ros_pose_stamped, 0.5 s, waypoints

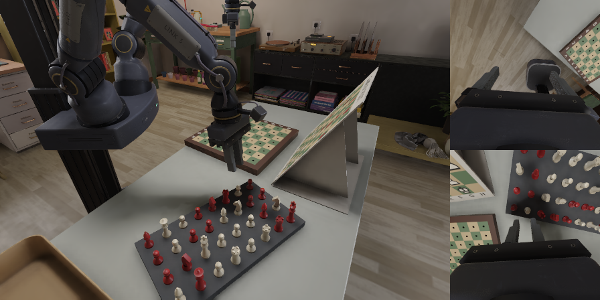R 502 -390 110, 13 -9 -99, -57 -82 0, 24. L 504 308 289, 0 0 -100, 0 -100 0, 110. Base. Camera 492 -877 468, -3 84 -55, 100 2 -2
right_pose: {position: {x: 0.5019, y: -0.3899, z: 0.1099}, orientation: {x: 0.952, y: -0.296, z: 0.076, w: 0.023}}
right_gripper: {position: 0.0236}
left_pose: {position: {x: 0.5041, y: 0.3083, z: 0.2889}, orientation: {x: 1.000, y: 0.000, z: -0.001, w: 0.000}}
left_gripper: {position: 0.1100}
base: {forward: 0.0000, left: 0.0000, turn_left: 0.000}

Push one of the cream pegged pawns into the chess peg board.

right_pose: {position: {x: 0.5070, y: -0.4055, z: 0.0991}, orientation: {x: 0.946, y: -0.313, z: 0.083, w: 0.027}}
left_pose: {position: {x: 0.5040, y: 0.3082, z: 0.2889}, orientation: {x: 1.000, y: 0.000, z: -0.001, w: 0.000}}
base: {forward: 0.0001, left: 0.0000, turn_left: 0.000}
